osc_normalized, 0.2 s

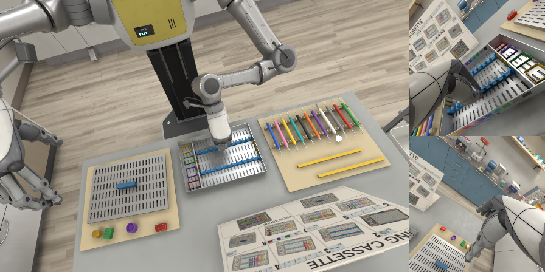R 679 -208 395, 0 0 -100, 100 0 0, 104, tips 9 -10 133, 25 112 135, 7 113 135, -11 113 131. L 536 120 22, 5 6 -100, -100 -2 -5, 0, tips 17 -42 134, 17 -61 134, 7 -49 68, -11 -46 60. Base. Camera 882 85 721, -50 -2 -87, 21 97 -15

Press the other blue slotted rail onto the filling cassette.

[0.002, 0.000, -0.001, 0.000, 0.000, 0.000, -1.00, 0.000, 0.000, 0.000, 0.000, 0.000, 0.000, 0.000, 0.000, 0.000, 0.000, 0.000, 0.000, 0.000, 0.000, 0.000, 0.000, 0.000, 0.000, 1.00, -0.006, 0.054, 0.041, -0.012, -0.048, 0.048, 0.000, 0.000, 0.000, 0.000, 0.000, 0.000, 0.000, 0.000, 0.000]
